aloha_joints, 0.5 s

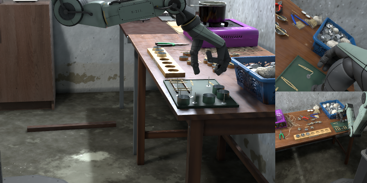R joints 22 17 86 11 -68 -18, 660 -179 71, 0 0 -100, 100 -9 0, 52, tips 19 21 149, 31 92 151, 8 91 150, -13 48 79. Torso joints 675. Camera 128 -1586 480, 19 93 -31, 98 -20 1
[0.392, 0.292, 1.507, 0.201, -1.186, -0.321, 0.45, 0.019, 0.021, 0.149, 0.031, 0.092, 0.151, 0.008, 0.091, 0.150, -0.013, 0.048, 0.079, 0.675]

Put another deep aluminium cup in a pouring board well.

[0.549, 0.433, 1.289, 0.294, -1.140, -0.500, 0.45, 0.019, 0.020, 0.149, 0.031, 0.091, 0.151, 0.008, 0.091, 0.150, -0.013, 0.048, 0.079, 0.675]
